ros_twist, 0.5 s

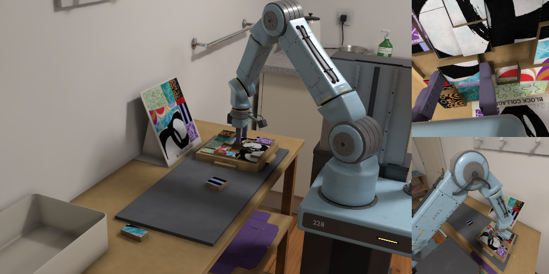R -166 -422 69, 0 0 -100, 100 0 0, 49. Camera 1424 166 757, -85 -38 -37, -42 91 3

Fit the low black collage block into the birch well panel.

twist: {linear: {x: -0.001, y: 0.000, z: -0.020}, angular: {x: 0.00, y: 0.00, z: 0.00}}
gripper: {position: 0.040}
